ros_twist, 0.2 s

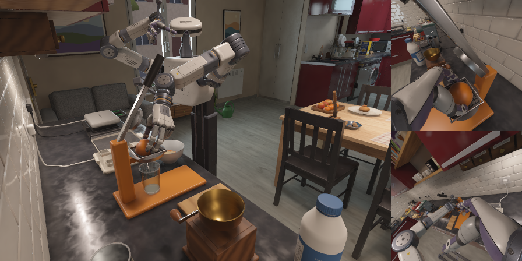R 310 110 529, 5 92 -38, 99 -9 -8, 96, tips 15 -12 123, 21 106 124, 4 106 125, -13 107 122, -28 104 102. L 692 399 196, 47 -18 -86, -40 -92 -2, 61, tips 16 -8 125, 24 -83 126, 7 -85 126, -10 -43 56, -22 -42 51. Base. Camera 1092 946 516, -70 -60 -39, -64 77 -3

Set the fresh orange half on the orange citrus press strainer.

right_twist: {linear: {x: 0.000, y: 0.000, z: 0.000}, angular: {x: 0.00, y: 0.00, z: 0.00}}
right_gripper: {position: 0.096}
right_thumb: {thumb_x: 0.000, thumb_y: 0.000, thumb_z: 0.000}
right_index: {index_x: 0.000, index_y: 0.000, index_z: 0.000}
right_middle: {middle_x: 0.000, middle_y: 0.000, middle_z: 0.000}
right_ring: {ring_x: 0.000, ring_y: 0.000, ring_z: 0.000}
right_little: {little_x: 0.000, little_y: 0.000, little_z: 0.000}
left_twist: {linear: {x: 0.000, y: 0.000, z: 0.030}, angular: {x: 0.00, y: 0.00, z: 0.00}}
left_gripper: {position: 0.067}
left_thumb: {thumb_x: 0.005, thumb_y: 0.026, thumb_z: 0.000}
left_index: {index_x: 0.000, index_y: -0.026, index_z: 0.000}
left_middle: {middle_x: 0.000, middle_y: -0.027, middle_z: 0.002}
left_ring: {ring_x: 0.000, ring_y: 0.000, ring_z: 0.000}
left_little: {little_x: 0.000, little_y: 0.000, little_z: 0.000}
cmd_vel: {linear: {x: 0.000, y: 0.000}, angular: {z: 0.00}}
